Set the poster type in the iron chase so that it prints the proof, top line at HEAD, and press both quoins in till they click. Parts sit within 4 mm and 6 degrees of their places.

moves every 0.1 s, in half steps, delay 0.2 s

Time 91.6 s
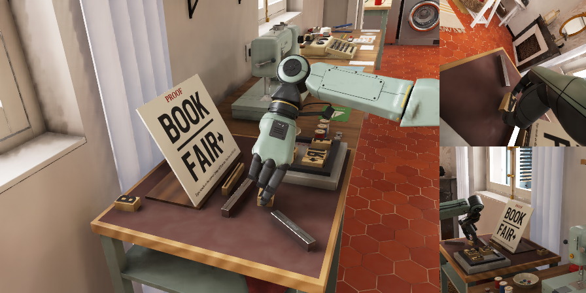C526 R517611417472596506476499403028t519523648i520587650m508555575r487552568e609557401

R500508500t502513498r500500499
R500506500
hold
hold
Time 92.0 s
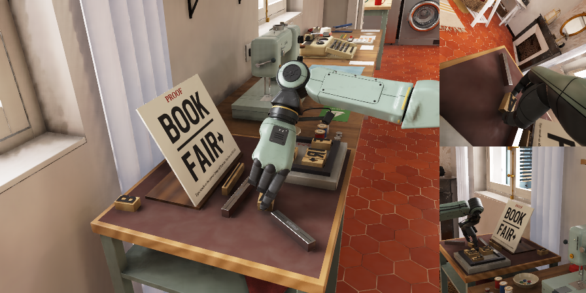C526 R517614417472596506476499403028t519523648i520587650m508555575r487552568e609557401

Rt501506499i500494499
Rt499500500i500499500
Rt500499500i500501500
hold
Rt500499500i500501500
Ri500501500
Rt500495500i500505500m500500501r500500501
Rt500496500i500505500m500499506r500498506
R500500500m500497509r500497508
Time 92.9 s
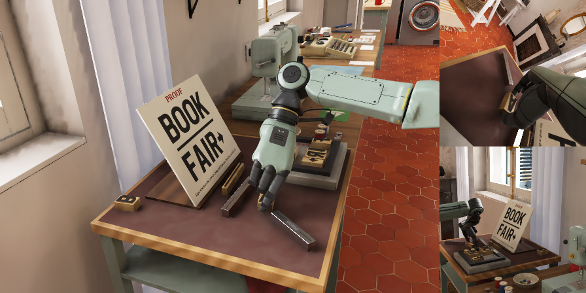C526 R517614417472596506476499403032t519521648i520589650m508555575r487552567e609557401

Rm500498509r500497508
R500490500m500500507r500499506
R500470500498502501500m500501505r500500504
R500446504496510500500
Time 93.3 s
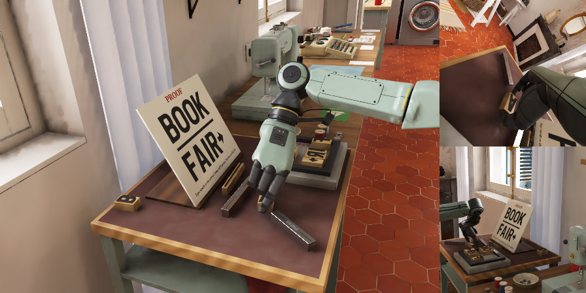C526 R517614417472596506476499403037t519517648i520594650m508552584r487548575e609557401

R497426512492526501500t500501500
R495412518488540503500r500500501
R495404522486550502500
R493400523484558503500
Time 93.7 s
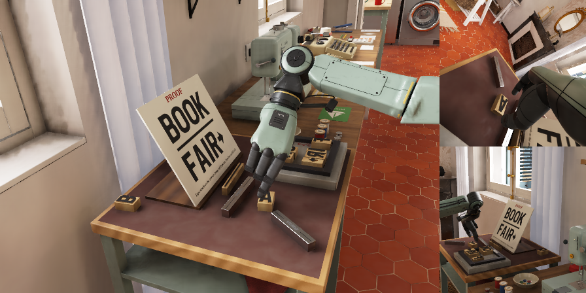C526 R517603419472596506467496406037t520517648i520594650m508553589r487548579e611558400

R493400523482562504500
R492406526480564505500
R491412528481566506500
R488430541481568506500
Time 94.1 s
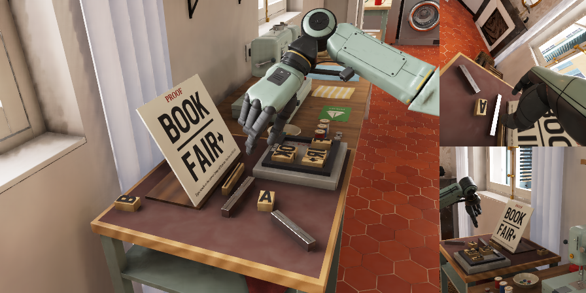C526 R516581424473596506431485429037t520518648i520594650m508553589r487548580e614558398

R482458558480568505500
R479480571480566505500
R477492576483566506500
R482498563485566505500
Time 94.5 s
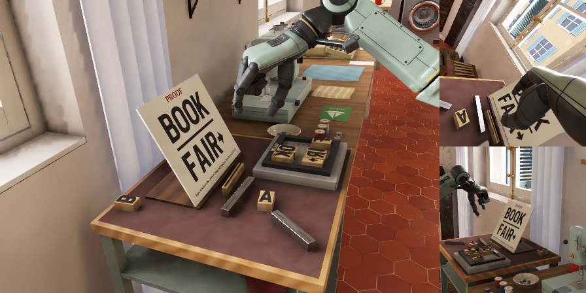C526 R513566433472596505407475474037t520518648i520594650m508553589r487548580e616558397

R491500535485562505500
R498500505485558505500
R506502475488554503500
R513502455491550504500
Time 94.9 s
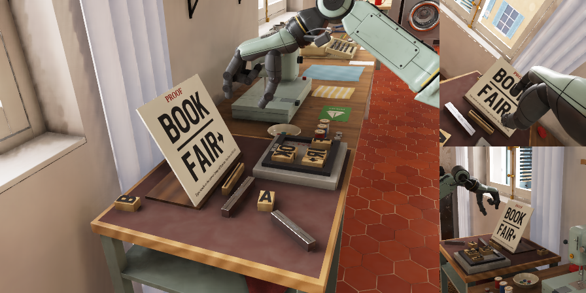C526 R509565445472596505407472525037t520518648i520594650m508553589r487548580e617558397

R516504447489546505500
R516506447488544503500
R515510450487544501500
R512520453486544502500
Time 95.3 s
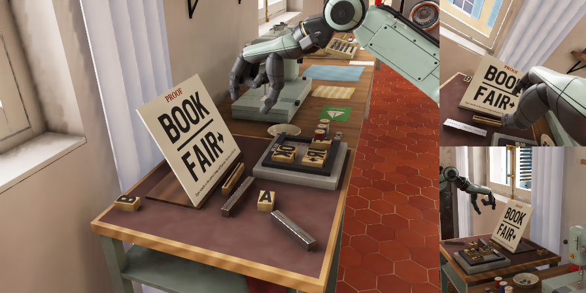C526 R511565437472596506425474560037t520518648i520594650m508553589r487548580e625558392

R509538461486548504500
R508554468486550504500
R507568473484552503500
R507580477481554502500
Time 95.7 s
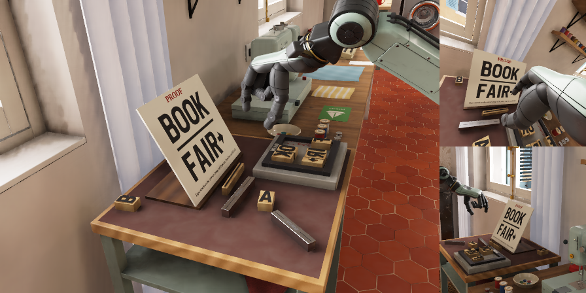C526 R514570427471595507452479585037t520518648i520594650m508553589r487548580e627558393

R505590478482554504500
R506598475484554503500
R506592475486548502500
R505576482487538501500
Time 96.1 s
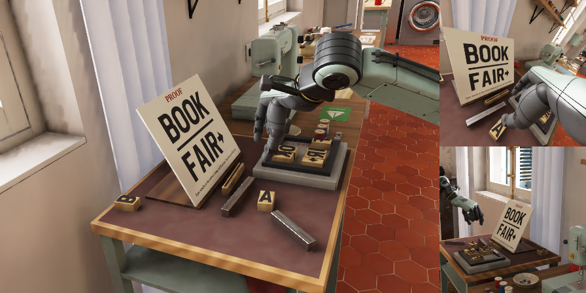C526 R516587422471595507491490599037t520518648i520594650m508553589r487548580e623558393

R503556488491526500500
R504534494496514500500
R501518497
hold
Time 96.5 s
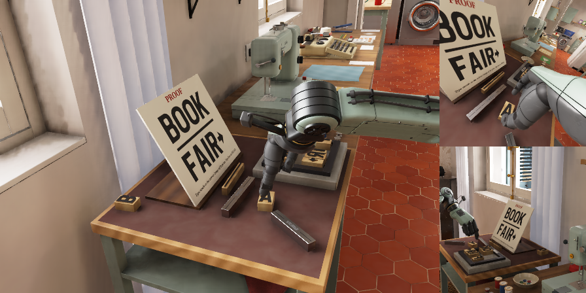C526 R517605418471596507521499598037t520518648i520594650m508553589r487548580e617558393

R499502498497500499500
hold
R500500500500500500500
R501500502
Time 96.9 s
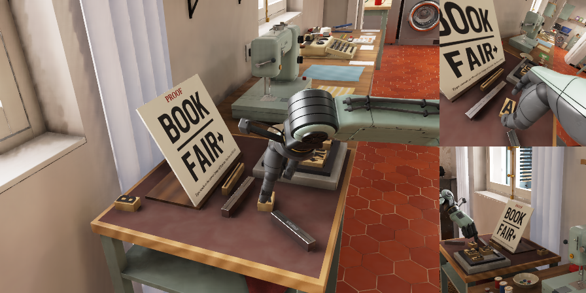C526 R517607417471596507523500597037t520518648i520594650m508553589r487548580e616558393

hold
hold
hold
R501508502
R503516503
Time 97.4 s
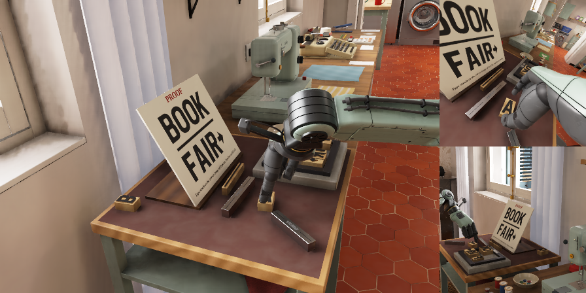C526 R517607417471596507523500597037t520518648i520594650m508553589r487548580e616558393

R503520503500502500500
R501522502
R500520500
R500516500
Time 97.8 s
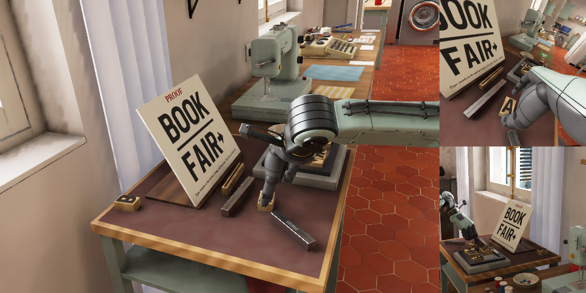C526 R518610418472596507524500597037t520518648i520594650m508553589r487548580e616558393

R500510500
R500504500
hold
hold
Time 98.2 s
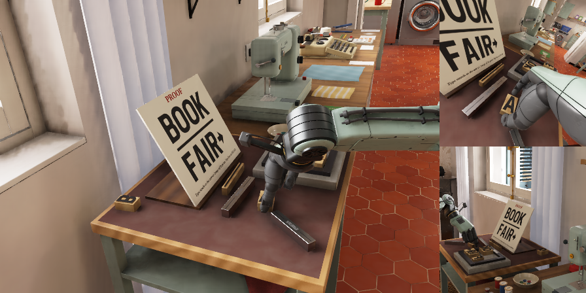C526 R518614418472596507524500597037t520518648i520594650m508553589r487548580e616558393

Rt500503500i500497500
R500500500t500505500i500495500
hold
Rt500504500i500495500
Rt500503500i500495500
Rt500499500i500499500
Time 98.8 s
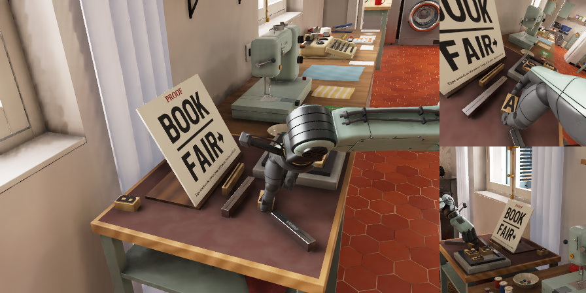C526 R518614418472596507524500597031t520522649i520590650m508553589r487548580e616558393

Rt500504499i500496499m500500499r500500499
Rt501510498i501491498m500500496r500500496
Rt501513498i502489498
Rm500500496r500500496
R500488500t500513498i501488498m500500496r500500497
R500468500m500500496r500500497
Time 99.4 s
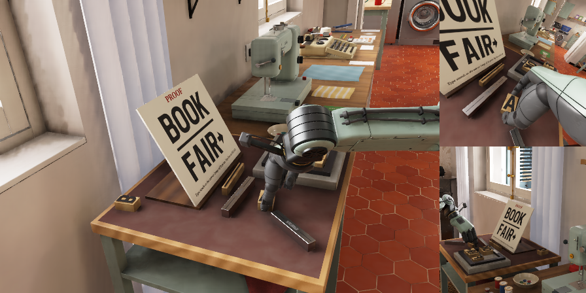C526 R518614418472596507524500597028t520523648i520588650m508553586r487548576e616558393

R501448506500494500500t501512498m500500496r500500497
R504428518501484497500m500500496r500501497
R510414531505474498500
R513408538512466497500m500500497r500501497
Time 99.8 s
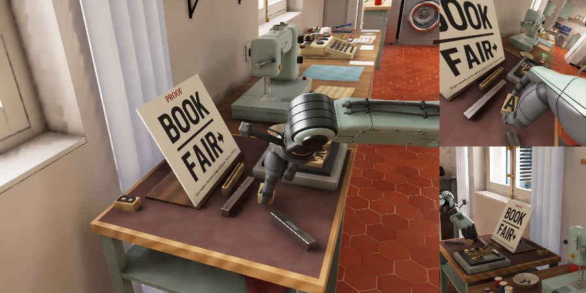C526 R518607418471596506522500598028t519524648i519587649m508553581r487548573e617558393

R512422547512460497500
R512448556502460495500m500501498r500501498
R514466560494462492500
R515476561494464492500r499502499
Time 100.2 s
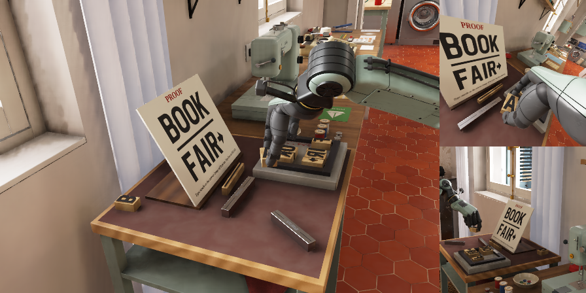C526 R520589427472596505497494600028t520524648i519587649m508553577r487550569e624558393

R515488563496466495500
R517496562499466498500
R523500560500466500500
R535500552500466500500
